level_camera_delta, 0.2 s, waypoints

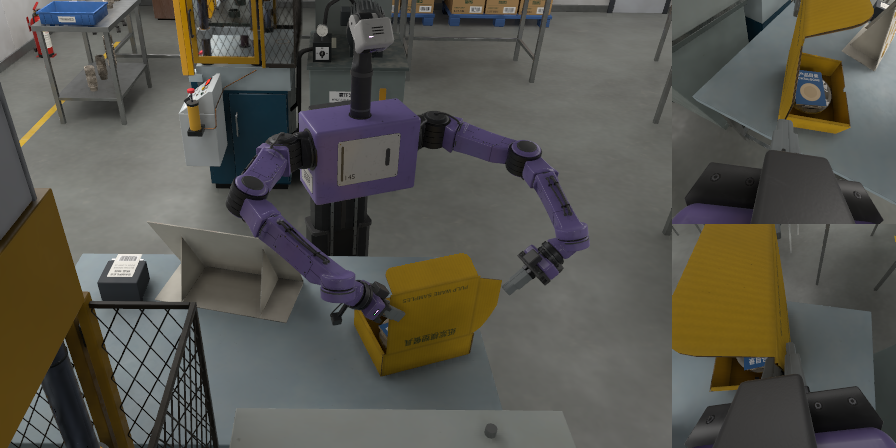R 165 1011 1089, 71 65 27, 38 -2 -93, 8. L 468 1012 1189, -73 64 -24, -32 0 95, 0. Base. Camera 2047, 1 56 83, 100 -1 0

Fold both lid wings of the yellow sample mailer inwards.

R500500500500500500498 L490500499499500500500 B500500500
